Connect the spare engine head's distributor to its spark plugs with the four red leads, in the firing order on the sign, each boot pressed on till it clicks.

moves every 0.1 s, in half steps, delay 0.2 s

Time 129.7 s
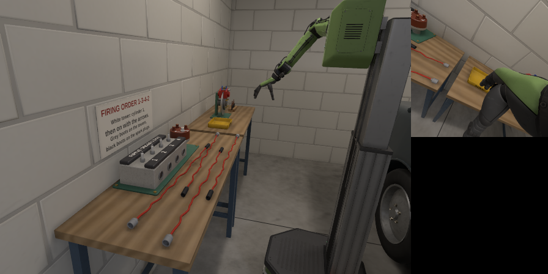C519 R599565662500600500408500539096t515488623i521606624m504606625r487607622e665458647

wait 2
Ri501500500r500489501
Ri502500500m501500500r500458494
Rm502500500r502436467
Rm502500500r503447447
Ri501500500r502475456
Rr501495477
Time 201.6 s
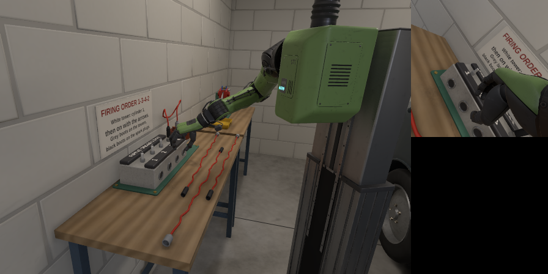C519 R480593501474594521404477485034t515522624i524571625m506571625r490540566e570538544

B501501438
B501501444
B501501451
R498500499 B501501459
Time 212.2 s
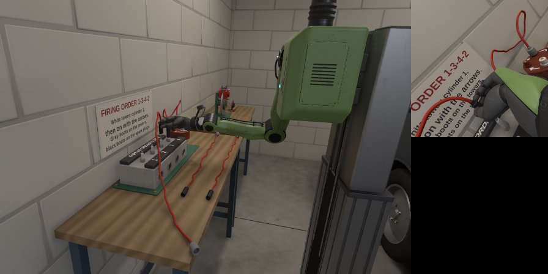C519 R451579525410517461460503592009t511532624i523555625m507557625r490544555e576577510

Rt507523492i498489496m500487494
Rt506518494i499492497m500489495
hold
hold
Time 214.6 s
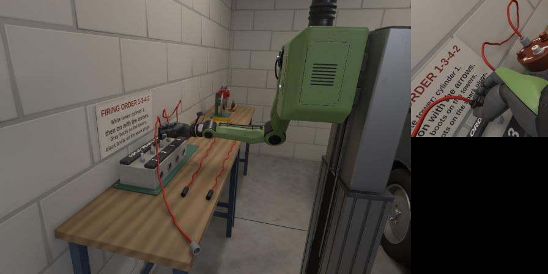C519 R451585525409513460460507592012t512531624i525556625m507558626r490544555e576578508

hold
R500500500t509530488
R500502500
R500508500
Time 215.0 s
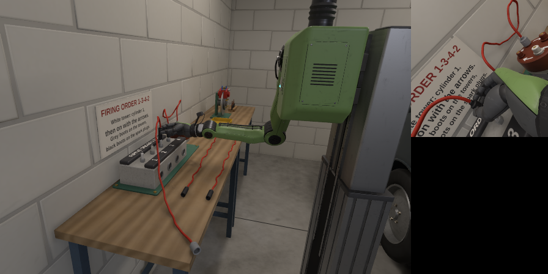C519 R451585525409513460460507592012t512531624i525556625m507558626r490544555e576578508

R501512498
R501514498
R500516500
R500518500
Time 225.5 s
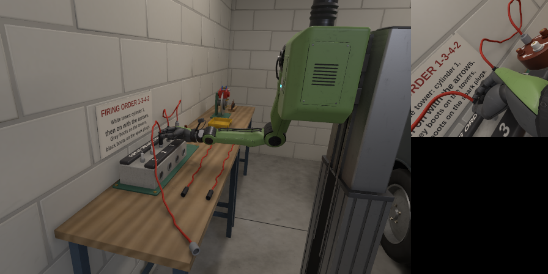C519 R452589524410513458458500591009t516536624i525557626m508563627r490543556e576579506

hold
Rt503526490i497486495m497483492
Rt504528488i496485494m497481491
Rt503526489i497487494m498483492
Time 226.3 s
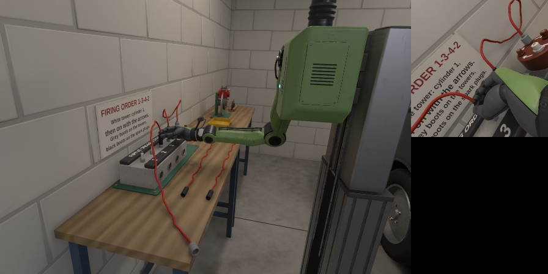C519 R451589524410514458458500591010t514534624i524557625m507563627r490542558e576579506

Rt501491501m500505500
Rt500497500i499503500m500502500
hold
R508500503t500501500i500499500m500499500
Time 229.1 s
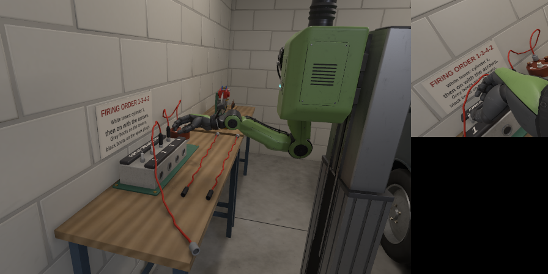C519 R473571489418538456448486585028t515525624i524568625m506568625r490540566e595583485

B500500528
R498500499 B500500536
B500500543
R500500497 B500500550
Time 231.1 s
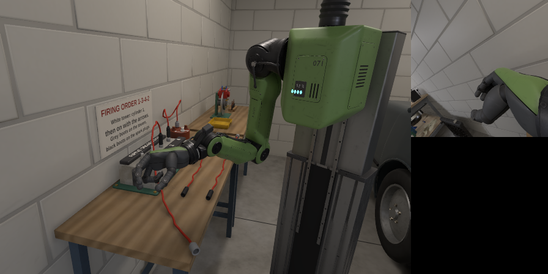C519 R469571375485538409401486510028t515525624i524568625m506568625r490540566e548583469

B500500568
B500500563
R499500502 B500500558
B500500551
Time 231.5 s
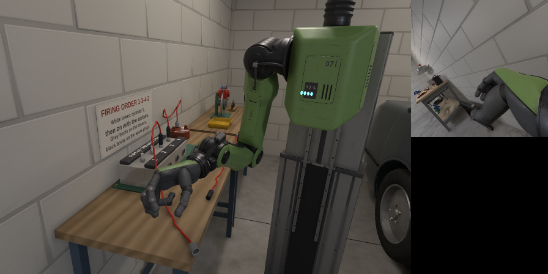C519 R483571352504538408401486490028t515525624i524568625m506568625r490540566e540583460

B500500543
B500500535
R500500503 B500500528
B500500520
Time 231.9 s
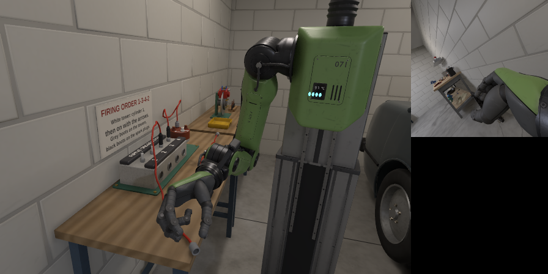C519 R496571337518538409404486475028t515525624i524568625m506568625r490540566e535583452

R499498502 B500500511
B499500504
B493500500
B483500499
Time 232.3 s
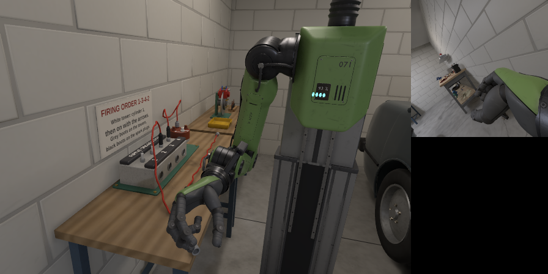C519 R499571334522538410405486471028t515525624i524568625m506568625r490540566e533583450

B472500499
B462500500
B453500500
B446500500
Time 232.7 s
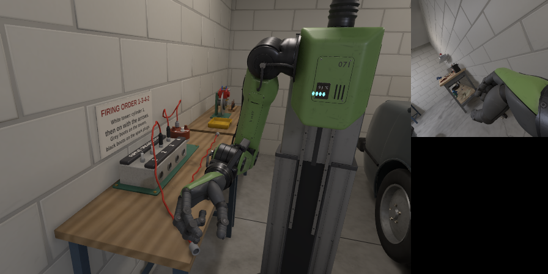C519 R502571341522538410405487471028t515525624i524568625m506568625r490540566e536583456

B440500500
B434500501
B430500501
B428500500
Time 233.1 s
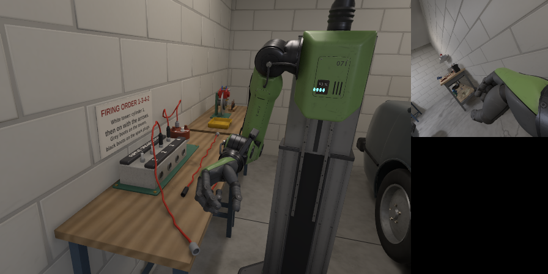C519 R513571365522538410405486471028t515525624i524568625m506568625r490540566e547583482

B428500500
B429500500
B432500500
B436500500
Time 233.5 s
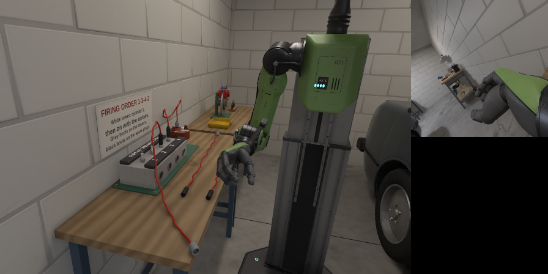C519 R526571392522538410405486471028t515525624i524568625m506568625r490540566e560583509

B441500500
B448500500
B456500500
B465500500
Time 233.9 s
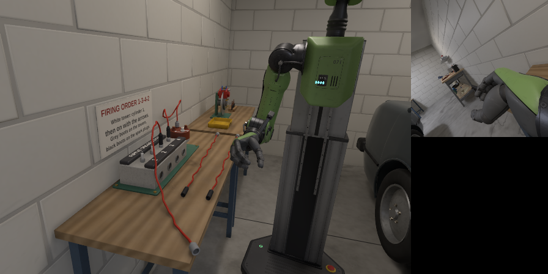C519 R535571413522538410405486471028t515525624i524568625m506568625r490540566e568583527

B475500500
B486500500
B495500498
B500500488
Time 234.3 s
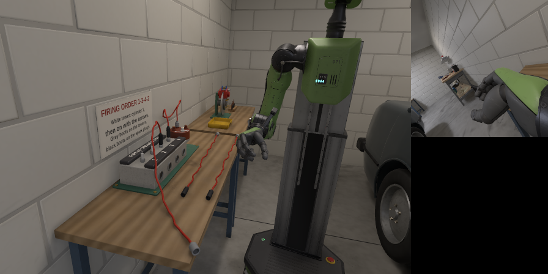C519 R541571425522538410405486471028t515525624i524568625m506568625r490540566e574583540

B501500472
R499500502 B500500454
B500500441
R499500504 B500500431
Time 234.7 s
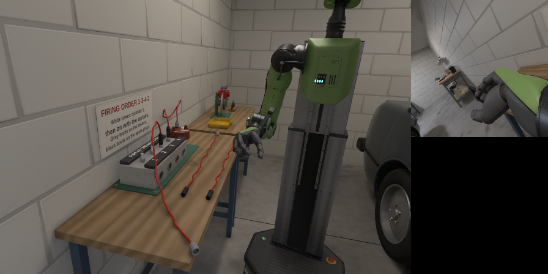C519 R536571429518538409404486476028t515525624i524568625m506568625r490540566e575583543

R499500502 B500500427
B500500428
B500500434
B500500443
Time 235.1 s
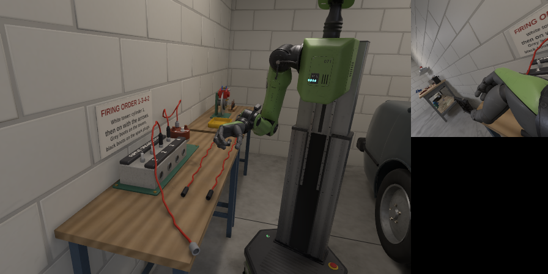C519 R518571452497538407401486497028t515525624i524568625m506568625r490540566e582582556

R501500498 B500500456
B500500472
hold
R501500496
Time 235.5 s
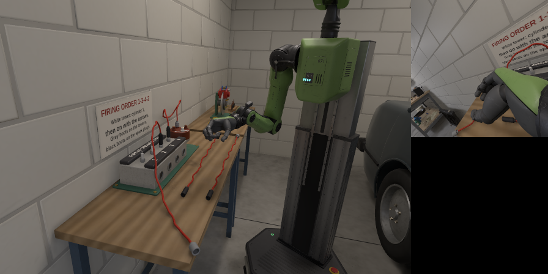C519 R511571467486538409401486510028t515525624i524568625m506568625r490540566e587582561

hold
hold
hold
hold
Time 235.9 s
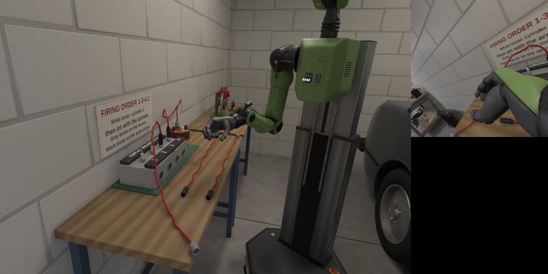C519 R510571467485538409402486511028t515525624i524568625m506568625r490540566e588583561

R500502500
R500510500e500510500
R500524500e500524500
R500540500e500538500
R500550500e504544501
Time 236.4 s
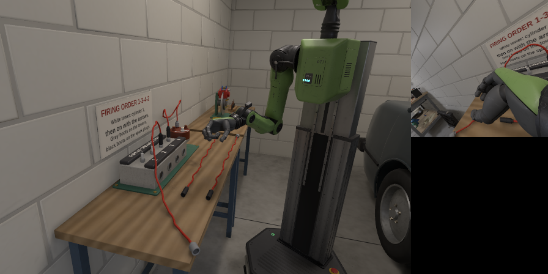C519 R510573467485538409402486511028t515525624i524568625m506568625r490540566e588585561

R500554500e504544501
R500548500e502542501
R500544500e500542500
R500542500e500542500
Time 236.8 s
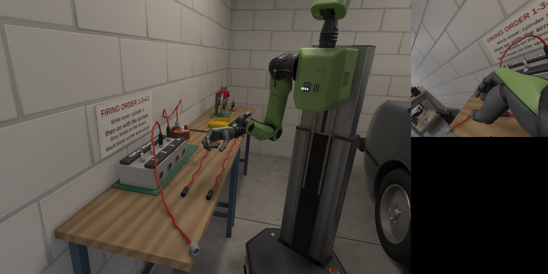C519 R510584467485538409402487511028t515525624i524568625m506568625r490540566e589594561

R500540500e500542500
R500540500e500542500
R500536500e498542499
R500526500e494542498
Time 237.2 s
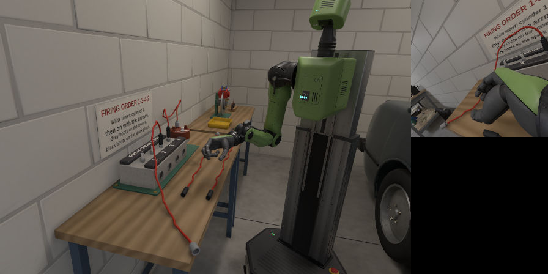C519 R510592467485538409402486511028t515525624i524568625m506568625r490540566e589600561

hold
hold
hold
hold
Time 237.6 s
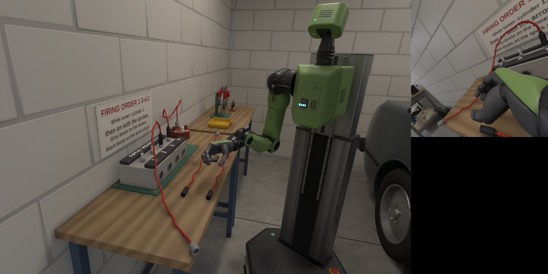C519 R510596467485538409402486511028t515525624i524568625m506568625r490540566e588608561

hold
R485504483508500503500
R470506464515500507500
R453510440524498509500
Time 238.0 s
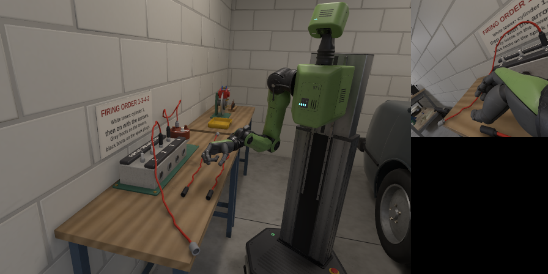C519 R510596467485538409402486511028t515525624i524568625m506568625r490540566e588608561

R445512424529496508500
R444512413532492508500
R449510406533488506500
R458510401533484506500
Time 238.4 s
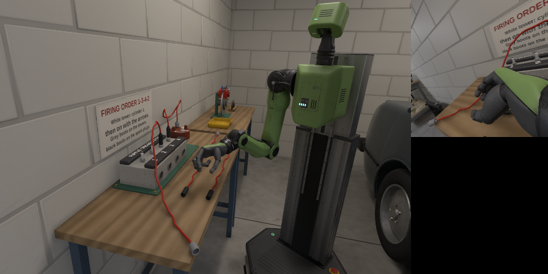C519 R499599452484555418403478504028t515525624i524568625m506568625r490540566e579610538

R467508400532480505500
R477508400532478502500
R484508401530476501500
R491510404527474501500
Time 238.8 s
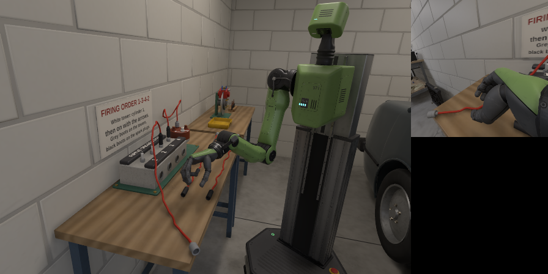C519 R493601434491570429404476488028t515525624i524568625m506568625r490540566e571607520

R499510408524474501500
R505514413524474501500
R509518418523474500500
R512524430518478499500
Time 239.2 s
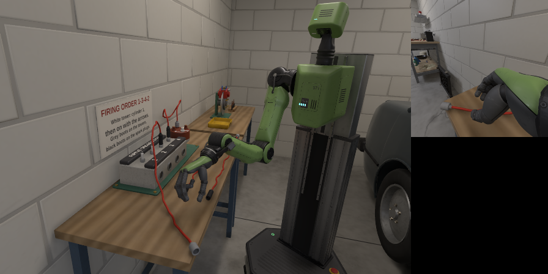C519 R492605413504584445409480464028t515525624i524568625m506568625r490540566e561596498

R511528445513482500500
R508530461508488499500
R504528475506494499500
R501518488
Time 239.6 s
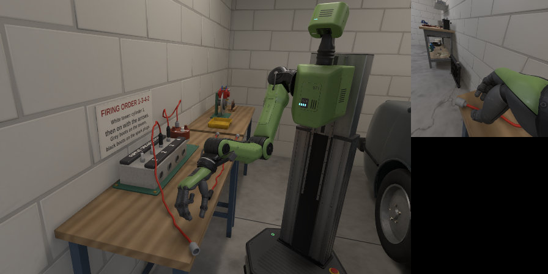C519 R494611401511589456415485450028t515525624i524568625m506568625r490540566e557588489

hold
hold
hold
R497502488499500502500t500497500i500502500m500503500
R495504478499498502500
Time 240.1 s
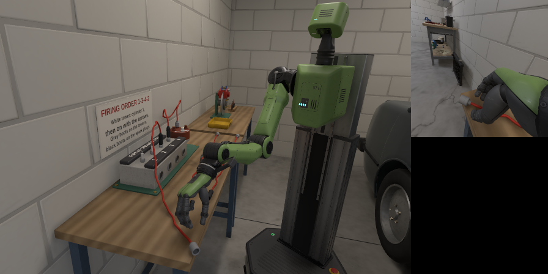C519 R495613400511590457415486449028t515525624i524568625m506568625r490540566e557587488

R494508469t500498500
R495514468500498500500
R496518469499498502500
R497520475
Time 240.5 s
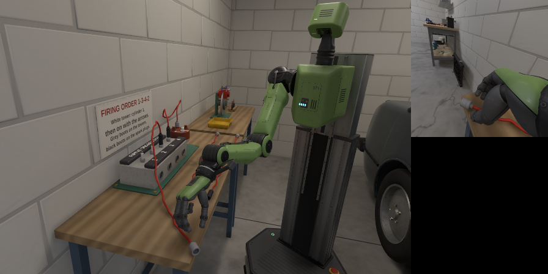C519 R494614396511589457416485448033t515523624i524570625m506571625r490540566e555585486

R499522482
R498522486
R499524492
R499522494
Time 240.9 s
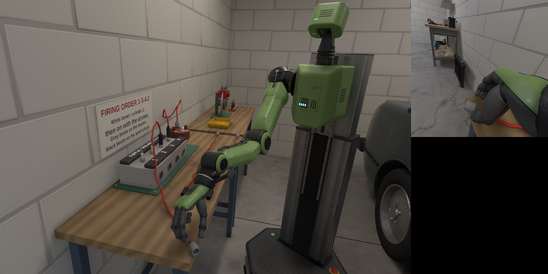C519 R493618390511589456416485447033t515523624i524570625m506571625r490540566e553580483

R500520497
R500516500
hold
hold
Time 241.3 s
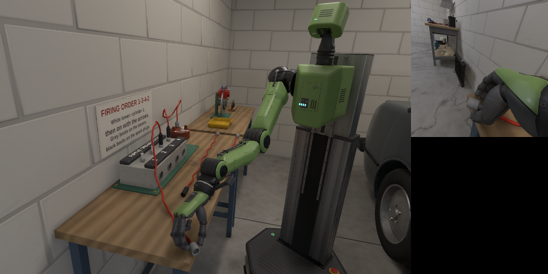C519 R493622389511589456416484447033t515523624i524570625m506571625r490540566e551579482

hold
Rt500504500i500497500m500497500
Rt500505500i500496500m500496500
Rt500505500
Rt500504500i500496500m500496500
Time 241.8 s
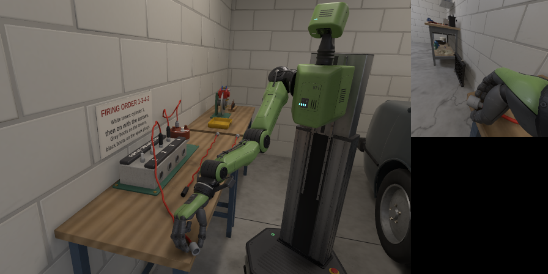C519 R493624389511589456416484447028t515525624i524568625m506569625r490540566e551579483

Rt500504500i500496500m500496500
Rt500504500m500496500
Rt500499500i500501500m500496500
Rm500496500
